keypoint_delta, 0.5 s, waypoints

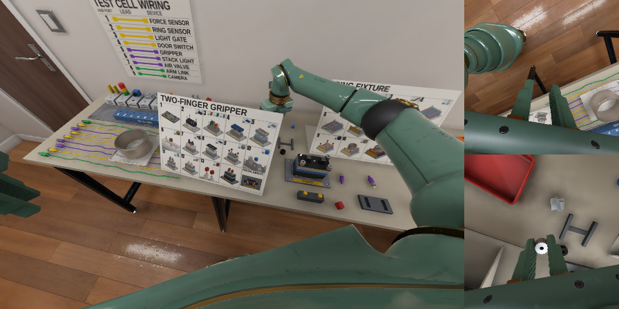R 165 443 492, 1 100 1, 94 -1 34, 17. L -348 257 95, 0 100 0, -62 0 79, 25. Base. Camera 553, 0 80 61, 100 0 0

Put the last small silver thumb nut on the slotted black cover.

R560460412518500497482500495 L501499500499500498499500499 B500500500
